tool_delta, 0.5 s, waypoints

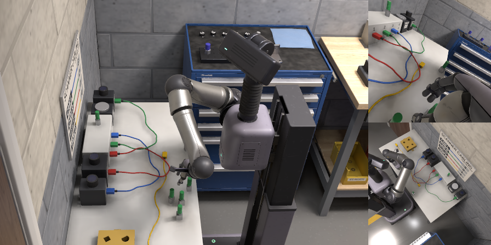R 45 1204 1131, -35 94 3, 7 0 100, 29, tips 12 18 105, 20 60 105, 5 60 106, -8 34 55. Base. Camera 1311, 3 64 77, 100 -5 0

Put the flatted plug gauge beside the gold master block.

R512484512524500437501t500500500i500500501m500500500r500500500
